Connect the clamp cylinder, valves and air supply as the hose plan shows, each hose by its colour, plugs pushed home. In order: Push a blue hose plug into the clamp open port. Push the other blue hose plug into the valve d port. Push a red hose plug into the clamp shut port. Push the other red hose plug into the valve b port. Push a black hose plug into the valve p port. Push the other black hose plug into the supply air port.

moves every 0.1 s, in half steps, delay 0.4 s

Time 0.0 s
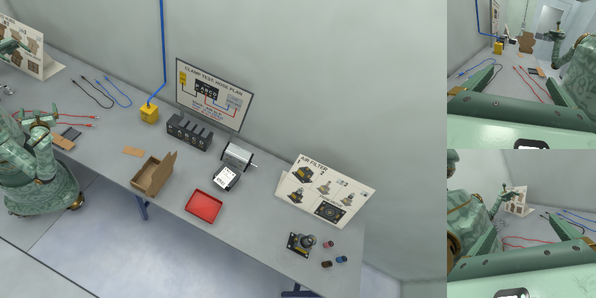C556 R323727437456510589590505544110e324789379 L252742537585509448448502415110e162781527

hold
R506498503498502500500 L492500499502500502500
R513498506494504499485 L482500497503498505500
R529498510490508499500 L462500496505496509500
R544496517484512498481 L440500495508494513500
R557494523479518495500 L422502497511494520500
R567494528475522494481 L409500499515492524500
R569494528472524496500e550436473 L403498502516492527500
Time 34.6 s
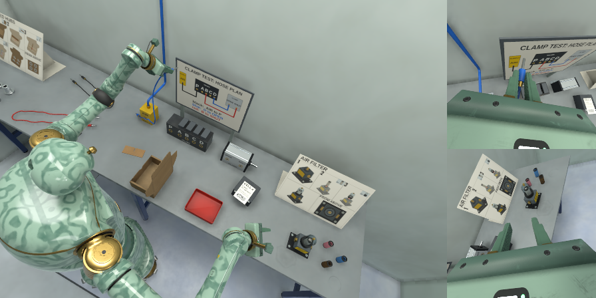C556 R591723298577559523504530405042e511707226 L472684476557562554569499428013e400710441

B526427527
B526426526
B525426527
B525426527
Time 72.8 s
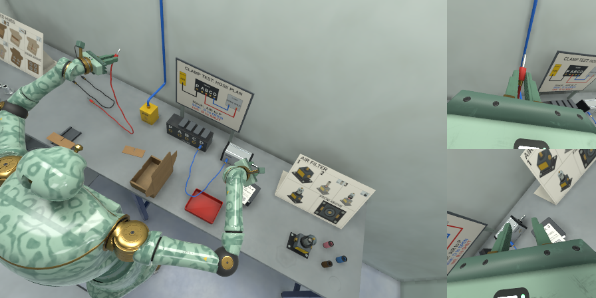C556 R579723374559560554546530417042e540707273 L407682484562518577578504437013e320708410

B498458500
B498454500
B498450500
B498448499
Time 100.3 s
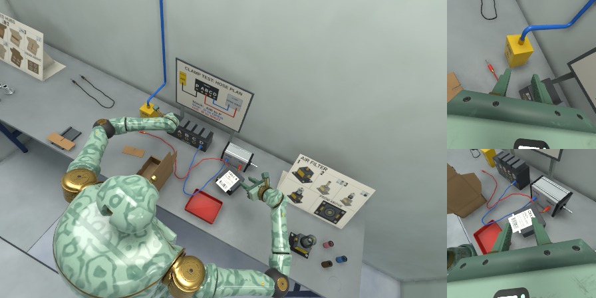C556 R570743368460562567584497553042e582717260 L450760465461565565580489559043e402723409

L453550489487464492500
L459544492489466490500
L466538495491472491500
L474528496495480493500
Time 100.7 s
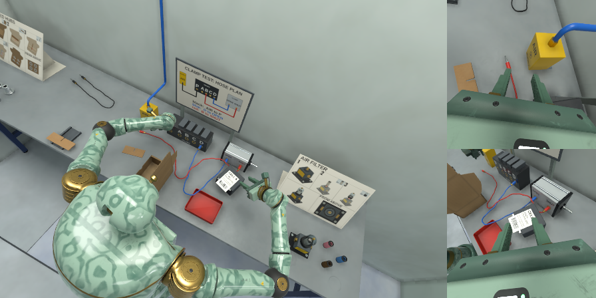C556 R570743368460562567584497553042e582717260 L438773463448575541559497581043e401726408

L484516498497486495500
L492506499
L498502498500498500500
hold
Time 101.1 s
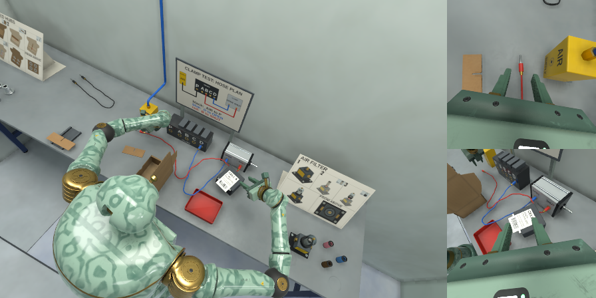C556 R570743368460562567584497553042e582717260 L431781462446580526542500591043e401728408

hold
L495510503500500500497
L493522507
L490538513500498500500
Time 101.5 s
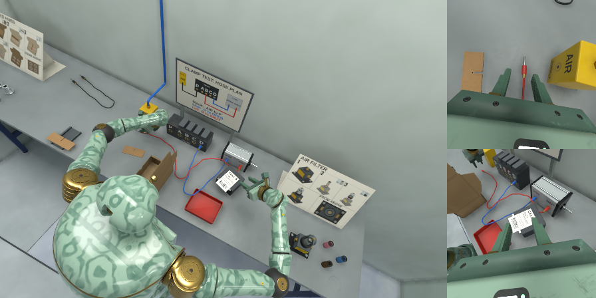C556 R570743368460562567584497553042e582717260 L429783462446581523538500593043e401728408

L486548516500496500497
L486550516
L486544512
L489534508
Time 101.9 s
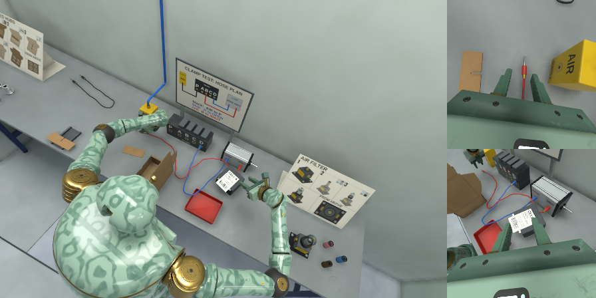C556 R570743368460562567584497553042e582717260 L429786463445581522538500593040e402730407

L491526505
L494518501
L496512501
hold
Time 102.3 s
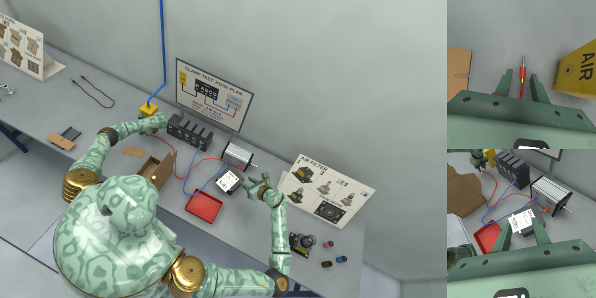C556 R570743368460562567584497553042e582717260 L426796466445581521536501593037e405734406

hold
L498504500
hold
hold
